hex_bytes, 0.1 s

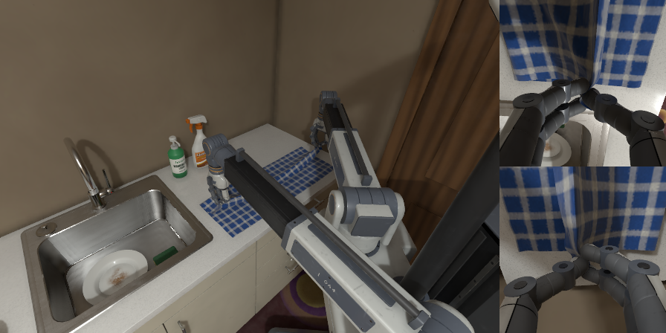R 337 669 1078, -1 100 4, -66 -4 75, 0, tips 0 -3 140, 12 6 145, -12 5 144. L -115 666 685, -2 100 3, 66 3 -75, 0, tips 0 8 143, 12 -2 145, -12 -3 145. Camera 1675, 0 60 80, 100 1 0

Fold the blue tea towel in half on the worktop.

7FF7F6804811811801FF18008008008008008008008008007FD80A80C7FC808800FFF800800800800800800800800800
